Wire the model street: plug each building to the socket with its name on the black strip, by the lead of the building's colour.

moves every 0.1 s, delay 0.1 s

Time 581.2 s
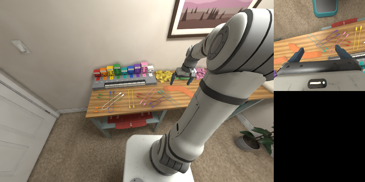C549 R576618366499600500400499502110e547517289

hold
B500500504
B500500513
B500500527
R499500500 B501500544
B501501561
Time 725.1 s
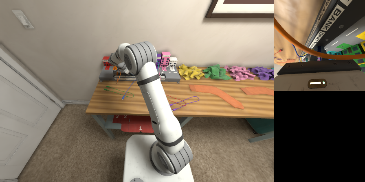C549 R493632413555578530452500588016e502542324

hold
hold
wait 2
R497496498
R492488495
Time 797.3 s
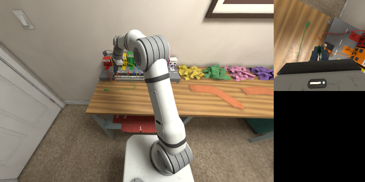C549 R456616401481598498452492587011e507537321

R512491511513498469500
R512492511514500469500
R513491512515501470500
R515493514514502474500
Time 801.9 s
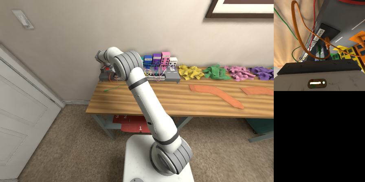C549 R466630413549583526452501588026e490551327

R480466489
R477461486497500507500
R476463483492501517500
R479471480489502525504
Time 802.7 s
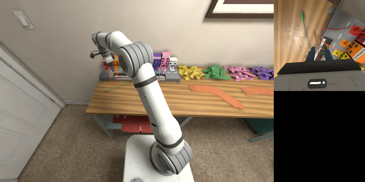C549 R450611397500600503456498590030e501538319

R489513473485503531500
R490516474485503531500
R490519476485503531500
R490519476486503532500
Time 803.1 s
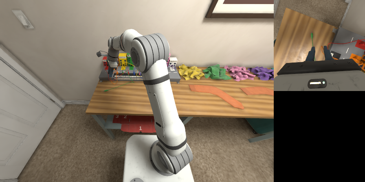C549 R446617386457589484461497592030e510533317

R490522478485502531500
R491525479487502529500
R490530480489502525500
R491530484492502517500
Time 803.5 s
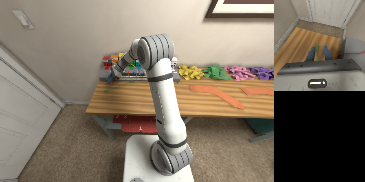C549 R441627377425561473465499594030e513537323

R492527490496501508500
R495518496
R498508498
hold
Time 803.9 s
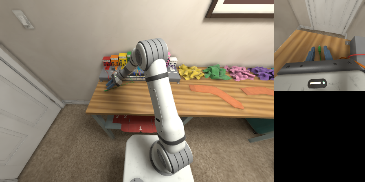C549 R439635375421554471466500594030e512541327

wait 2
R497505499
R494510497
R491515496
R491515496499500500500
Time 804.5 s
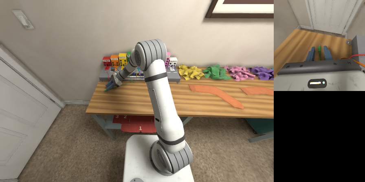C549 R438637374421555471466500594030e510542328

R493513497
R496509498
R498505499
hold
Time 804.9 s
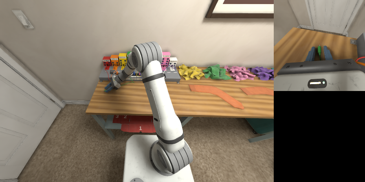C549 R435642373421554471466500594030e508545330

hold
R499500500500500500471
hold
hold
hold
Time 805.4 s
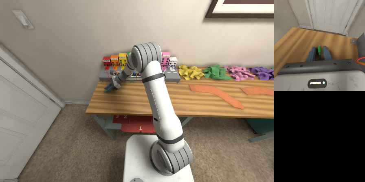C549 R435642373421554471466500594017e508545330

hold
hold
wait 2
R503491503
R507480507501500499500
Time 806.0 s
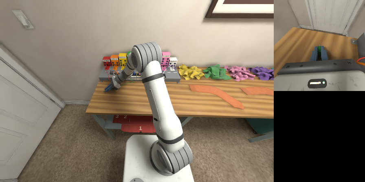C549 R435641373421554471466501594010e508544330

R515469516503499496500
R521464525506498491500
R527466532511495484500
R529472534516493478500
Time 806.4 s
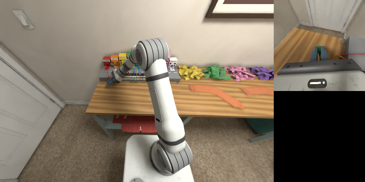C549 R443628383430566473462497592010e513539326

R530477535518493474500
R530479535519493472500
R529480534520492472500
R528480534520492472500
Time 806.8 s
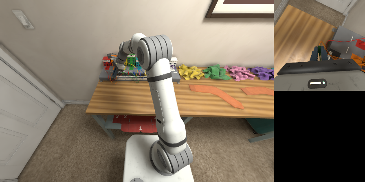C549 R457618399467594491447490584010e512536322

R529481535519492473500
R530483535519492473500
R530484535519492472500
R530485534520492472500
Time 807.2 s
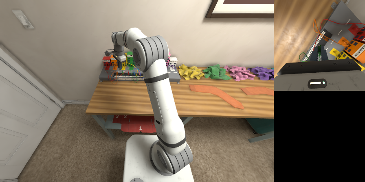C549 R468612411500599512436491576010e509537322

R530488536520492472500
R531491538518492473500
R530500539514494478500
R528509538510496485500
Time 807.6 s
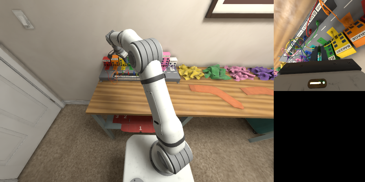C549 R481608427531588537426498568010e505540324

R519516530506497492500
R508517519
R501512508
hold
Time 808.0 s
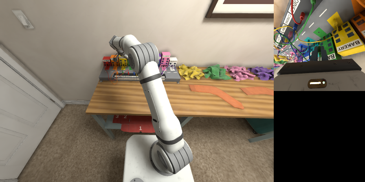C549 R486614436536583542425500566010e505545329

hold
R500500499
hold
hold
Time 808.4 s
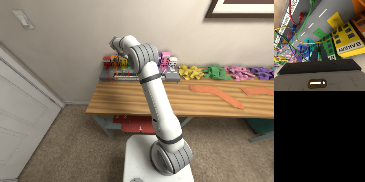C549 R486614436536583542424500566010e505545329

hold
R500509500
R500518500
R500527500500500499500
R500528500
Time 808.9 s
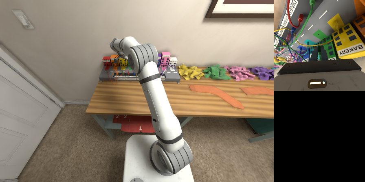C549 R486619436536583542425500566010e504547331

R499525500
R500519500
R500513500
R500509500
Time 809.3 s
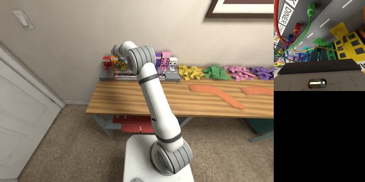C549 R486629436537583542425500566010e503549333

R500507500
R500508500
R500511500
R500513500
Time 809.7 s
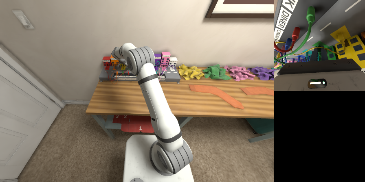C549 R486632436537582543425500566010e503550333

R500514500
R500513500
R500512500
R500511500
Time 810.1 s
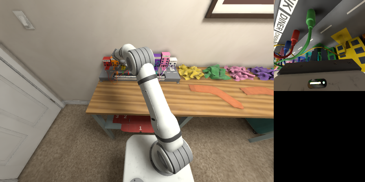C549 R486633436537582544425499566010e502550334

R500506500
R500500500
R500499500
hold
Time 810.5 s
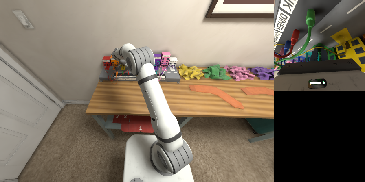C549 R486633436537583542425500566010e503550333

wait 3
R500498500
hold
hold
R500498499501500500516
hold
hold
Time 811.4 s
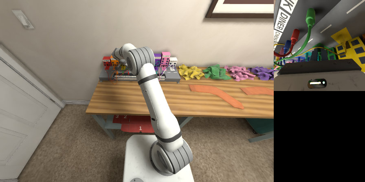C549 R486633436537583542425500566010e503550333

hold
hold
hold
R498495498
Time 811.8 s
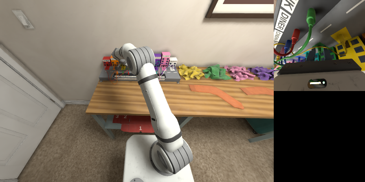C549 R486632436537583543425500566026e503550333

R494487493
R488474487
R483463481
R483458473
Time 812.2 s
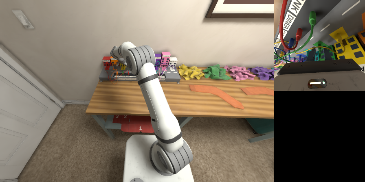C549 R482625432537583543425500566026e502545328

R487462464
R494473455500500500534
R502486448
R509496443
